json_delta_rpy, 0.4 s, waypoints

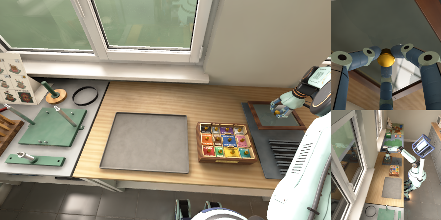R 520 -377 68, 0 0 -100, -34 94 0, 19, tips 0 -16 146, 15 8 146, -16 10 146. Base. Head 3 54. Camera 46 213 709, 58 3 -81, 5 -100 0

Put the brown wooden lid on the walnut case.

{"arm": {"position": {"x": -38.6, "y": 71.3, "z": 57.5}, "rotation": {"roll": -0.1, "pitch": 0.5, "yaw": 0.5}, "grip": 0.10, "thumb": {"thumb_x": 0.0, "thumb_y": 26.0, "thumb_z": -16.0}, "index": {"index_x": -31.0, "index_y": -17.0, "index_z": -24.0}, "middle": {"middle_x": 31.1, "middle_y": -19.0, "middle_z": -24.0}}, "base": {"forward": 0.3, "left": -0.1, "turn_left": 0.0}, "head": {"pan": 0.5, "tilt": -0.2}}
